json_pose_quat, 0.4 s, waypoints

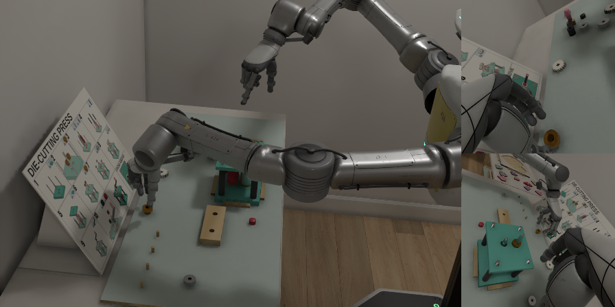R 595 -126 234, 0 0 -100, 64 77 0, 68, tips 9 -7 133, 16 109 135, 7 47 80, -11 44 72. L 847 168 64, 0 0 -100, -50 87 0, 38, tips 14 -24 134, 26 -78 136, 7 -78 135, -11 -44 71. Base. Camera 562 1414 958, 6 -86 -51, -99 -10 5
{"right": {"position": [0.595, -0.126, 0.234], "rotation": [0.001, 0.340, 0.940, -0.001], "gripper": 0.068, "thumb": [0.009, -0.007, 0.133], "index": [0.016, 0.109, 0.135], "middle": [0.007, 0.047, 0.080], "ring": [-0.011, 0.044, 0.072]}, "left": {"position": [0.847, 0.168, 0.064], "rotation": [0.001, 0.258, -0.966, -0.001], "gripper": 0.038, "thumb": [0.014, -0.024, 0.134], "index": [0.026, -0.078, 0.136], "middle": [0.007, -0.078, 0.135], "ring": [-0.011, -0.044, 0.071]}, "base": [0.000, 0.000, 0.000]}

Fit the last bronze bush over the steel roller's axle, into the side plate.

{"right": {"position": [0.595, -0.126, 0.233], "index": [0.016, 0.108, 0.135], "middle": [0.007, 0.047, 0.081]}, "left": {"position": [0.850, 0.167, 0.031], "rotation": [0.002, 0.259, -0.966, -0.001], "gripper": 0.030, "thumb": [0.015, -0.029, 0.134], "index": [0.026, -0.072, 0.136], "middle": [0.007, -0.073, 0.135], "ring": [-0.011, -0.043, 0.071]}}
